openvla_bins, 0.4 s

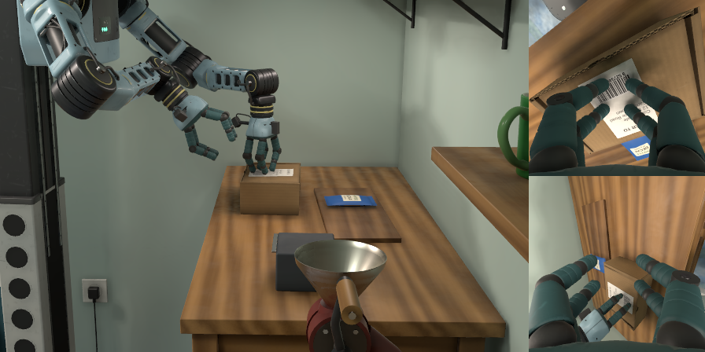R -98 -73 1622, 70 70 13, -71 67 22, 45, tips 18 -30 131, 19 30 131, -19 31 131, -19 -30 131. L -5 -24 1828, 1 97 25, 52 -22 82, 18, tips 19 17 131, 19 -17 131, -19 -17 131, -19 18 131. Base. Camera 524, 0 -97 -25

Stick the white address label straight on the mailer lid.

128 128 126 128 128 128 101 128 128 128 128 128 128 128 128 128 128 128 128 128 128 128 128 128 128 41 128 128 128 128 128 128 128 128 128 128 128 128 128 128 128
